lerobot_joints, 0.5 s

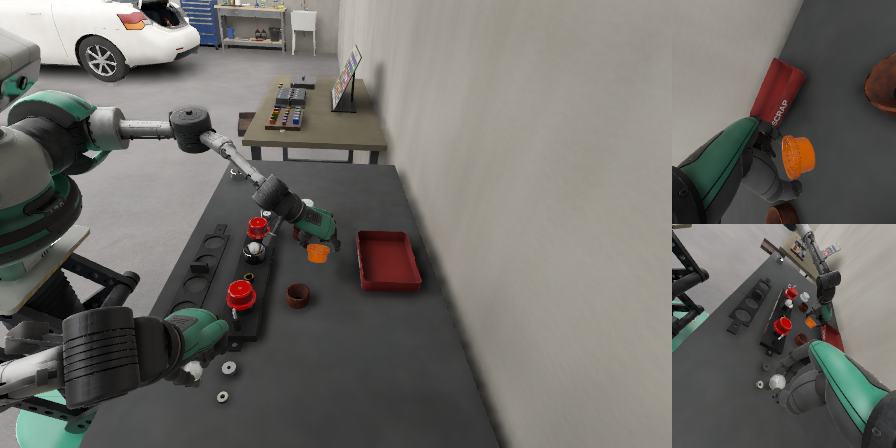R joints 102 69 -80 82 123 -86 -66, 517 -332 142, 1 0 -100, 15 99 0, 15, tips 15 32 124, 23 64 126, 6 60 125, -10 43 55, -22 42 50. L joints 101 14 -100 65 52 -70 46, 694 75 32, 6 38 -92, -99 14 0, 41, tips 15 -8 124, 15 -85 125, 6 -44 74, -10 -40 66, -21 -39 59. Torso joints 199. Base. Camera 690 -605 596, 5 81 -58, 100 -2 5
{"right_j1.pos": 101.9, "right_j2.pos": 68.9, "right_j3.pos": -79.7, "right_j4.pos": 82.4, "right_j5.pos": 122.9, "right_j6.pos": -85.9, "right_j7.pos": -65.6, "right_grip.pos": 16, "right_thumb_x.pos": 15.0, "right_thumb_y.pos": 31.7, "right_thumb_z.pos": 124.2, "right_index_x.pos": 23.3, "right_index_y.pos": 64.1, "right_index_z.pos": 125.5, "right_middle_x.pos": 5.8, "right_middle_y.pos": 59.9, "right_middle_z.pos": 125.3, "right_ring_x.pos": -10.3, "right_ring_y.pos": 42.9, "right_ring_z.pos": 55.3, "right_little_x.pos": -22.3, "right_little_y.pos": 41.7, "right_little_z.pos": 50.4, "left_j1.pos": 101.2, "left_j2.pos": 13.8, "left_j3.pos": -99.6, "left_j4.pos": 64.8, "left_j5.pos": 52.3, "left_j6.pos": -70.0, "left_j7.pos": 45.5, "left_grip.pos": 43, "left_thumb_x.pos": 14.9, "left_thumb_y.pos": -7.9, "left_thumb_z.pos": 124.3, "left_index_x.pos": 15.3, "left_index_y.pos": -85.1, "left_index_z.pos": 125.5, "left_middle_x.pos": 6.4, "left_middle_y.pos": -43.6, "left_middle_z.pos": 73.9, "left_ring_x.pos": -9.7, "left_ring_y.pos": -40.0, "left_ring_z.pos": 65.9, "left_little_x.pos": -21.2, "left_little_y.pos": -38.9, "left_little_z.pos": 59.3, "t1.pos": 198.6, "forward.pos": 0.0, "left.pos": 0.0, "turn_left.pos": 0.0}

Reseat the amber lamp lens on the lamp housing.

{"right_j1.pos": 101.7, "right_j2.pos": 68.9, "right_j3.pos": -79.8, "right_j4.pos": 82.2, "right_j5.pos": 123.0, "right_j6.pos": -85.8, "right_j7.pos": -65.7, "right_grip.pos": 0, "right_thumb_x.pos": 17.9, "right_thumb_y.pos": 51.1, "right_thumb_z.pos": 117.9, "right_index_x.pos": 20.9, "right_index_y.pos": 47.6, "right_index_z.pos": 119.6, "right_middle_x.pos": 6.1, "right_middle_y.pos": 55.7, "right_middle_z.pos": 123.5, "right_ring_x.pos": -10.5, "right_ring_y.pos": 43.5, "right_ring_z.pos": 55.9, "right_little_x.pos": -21.9, "right_little_y.pos": 41.7, "right_little_z.pos": 50.3, "left_j1.pos": 101.3, "left_j2.pos": 0.4, "left_j3.pos": -109.7, "left_j4.pos": 54.5, "left_j5.pos": 45.0, "left_j6.pos": -79.2, "left_j7.pos": 41.5, "left_grip.pos": 43, "left_thumb_x.pos": 14.9, "left_thumb_y.pos": -7.4, "left_thumb_z.pos": 124.3, "left_index_x.pos": 15.3, "left_index_y.pos": -85.3, "left_index_z.pos": 125.5, "left_middle_x.pos": 6.4, "left_middle_y.pos": -43.7, "left_middle_z.pos": 73.8, "left_ring_x.pos": -9.8, "left_ring_y.pos": -40.2, "left_ring_z.pos": 65.3, "left_little_x.pos": -21.0, "left_little_y.pos": -38.9, "left_little_z.pos": 59.3, "t1.pos": 199.4, "forward.pos": 0.1, "left.pos": 0.0, "turn_left.pos": 0.0}
